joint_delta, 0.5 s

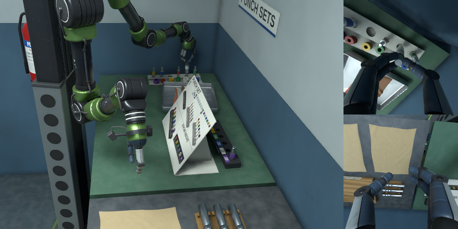R joints 44 -7 138 -15 -94 -162, 307 -477 1098, 0 0 -100, -37 93 0, 34, tips 0 -26 146, 12 25 147, -12 25 147. L joints 59 30 61 18 -55 152, 424 750 940, 0 0 -100, 80 60 0, 7, tips 0 11 145, 12 -13 146, -12 -13 147. Torso joints 759. Base. Camera 453 -1310 1798, -5 85 -52, 100 8 4

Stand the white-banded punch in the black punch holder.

R501500500500500500501t500500500i500500500m500500500 L483468593519425474493t500484493i500511496m500514494 B500500500
